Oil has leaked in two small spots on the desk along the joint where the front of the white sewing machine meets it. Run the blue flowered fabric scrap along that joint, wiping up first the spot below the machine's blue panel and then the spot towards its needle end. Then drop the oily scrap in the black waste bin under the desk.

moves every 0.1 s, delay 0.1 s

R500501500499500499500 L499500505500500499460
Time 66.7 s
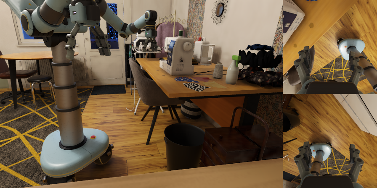C519 R460517379501600499440499420104e396489427 L512528550496600500440497420104e461492613

L508501505500495497460
L513502500500490498460
L516503493499486499460
L520504490499483499460
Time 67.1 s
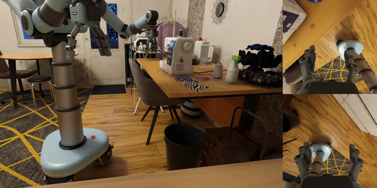C519 R460517379501600499440499420104e396489427 L516529550498600500447499415076e462494610

R498499501 L522504489499481498467
L523504489500480498500
L523504488500480498500
L523503488500480499500
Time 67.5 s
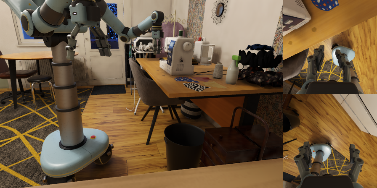C519 R460517379501600499440499420104e396489427 L525530544498600499470499405036e465499597

L523502489501480499500
L523501491501480499500
L523502492501480498500
L524502494500480498500
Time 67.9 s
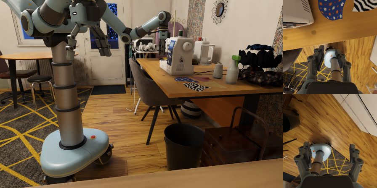C519 R460517379501600499440499420104e396489427 L535531539498600500497500400036e469501584

L525502495500480498500
L526502496500480498500
L526502497500480499500
L526502499500479499500
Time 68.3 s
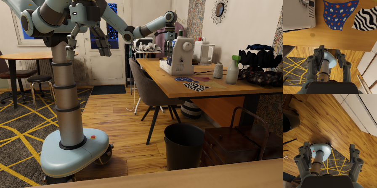C519 R460517379501600499440499420104e396489427 L546532536499600500524500403036e474498574

L526502500500479499500
L527502501500480498500
L528500502500480498500
L529496501499480497500
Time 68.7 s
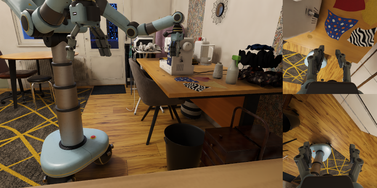C519 R460517379501600499440499420104e396489427 L557533535499600500550501413036e480491566

L527493500499482496500
L522492501499485496500
L511495502500490497500
hold
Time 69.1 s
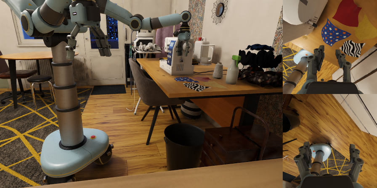C519 R460517379501600499440499420104e396489427 L569532535500600500568500427036e487479559

L497494502
hold
hold
hold
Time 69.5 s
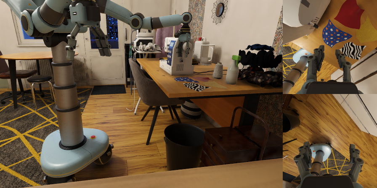C519 R460517379501600499440499420104e396489427 L569534536499600501570501428036e488477558

hold
L499488499
hold
hold
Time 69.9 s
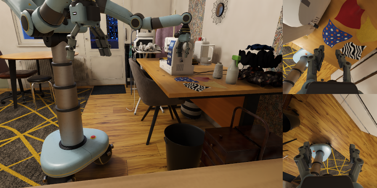C519 R460517379501600499440499420104e396489427 L568534536499600501570501428036e487477558

hold
R498500501 L500487498
R498505501e508488493 L500492499e508483485
R498512501e509496493 L500500499e508491485
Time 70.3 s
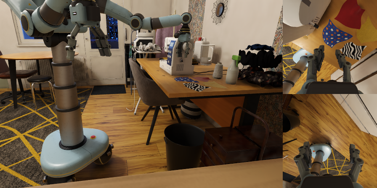C519 R460517379501600499440499420104e396489427 L568534536499600501570501428035e487478558

R498521501e509505493 L499510499e509499484
R499527501e508509494 L499517499499500497500e509502483
R499529501e508511494 L499519499e509503483
R499528501500500499500e509511494 L498518499e509504484
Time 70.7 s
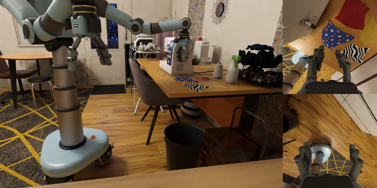C519 R460526379501600498440499420104e396496427 L568543536499600501570501428035e487485558

R499523501e509509493 L498514500e509504485
R499520500e509508493 L498512500499500497500e509503485
R499521501e510509493 L499513500e509504485
R499523501499500500500e509511494 L498515500e509506485
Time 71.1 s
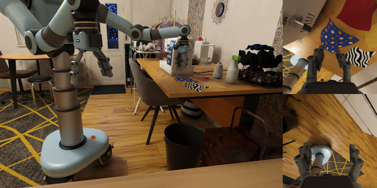C519 R460536379502600498440500420104e396506427 L568553536499600501570501428036e488495558

R499522501e509511494 L498515500499499498500e509506485
R499521500499500499500e509511493 L498515500e509507485
R499520500e510510492 L498512500e509508486
R498516501500500500500e510506492 L498507501e509505487
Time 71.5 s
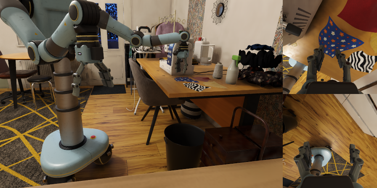C519 R461545378503600497440499420104e397516426 L568561536499600501570501429035e488505559

hold
hold
R498499501
hold
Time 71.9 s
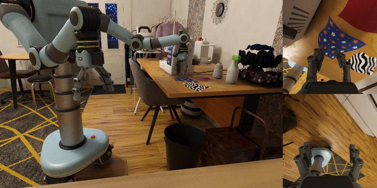C519 R461547378502600497440499420104e397521426 L568563536500600501570501429036e488511560

hold
L498505500499500498500
L499512499
L499517499498500498500
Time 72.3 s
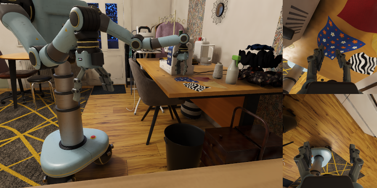C519 R461548378502600497440499420104e397521426 L568565536500600500570500428035e488511560

L498515499
L496513501
L496509501
hold
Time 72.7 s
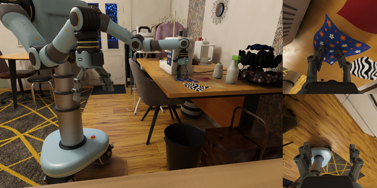C519 R461548378502600497440499420104e397521426 L569572535500600499570499428036e488511558

L496500501
hold
hold
L495499500500500498490
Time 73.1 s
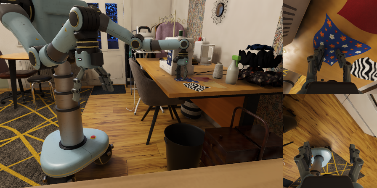C519 R460548378502600498440499420104e397521426 L569572535500600500570500428036e488511558

L494498500500500498490
L494498499499500498490
L496498498499500498490
L496499498499500498490
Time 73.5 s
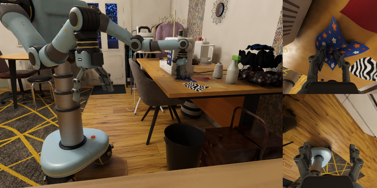C519 R461548378502600497440499420104e397521426 L567572536499600500570500428021e487512559

L496499498499500497491
L496499498499500498492
L494500498499500498495
L487500498499501499500
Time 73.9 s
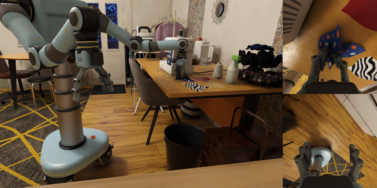C519 R460548378502600497440499420104e397521426 L567572536500600501570501428005e487514559

L478498499499502499500
L468497501499507499500
L461497502499513499500
L460499509499517500500
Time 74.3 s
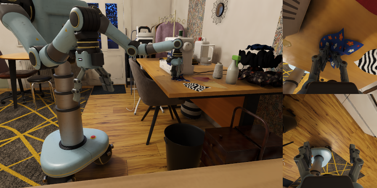C519 R461548378502600498440499420104e397521426 L557571535501600500564499423003e481522564

L465502515499518501500
L474502522500519501500
L480502526500519501500
L485501529500519501500
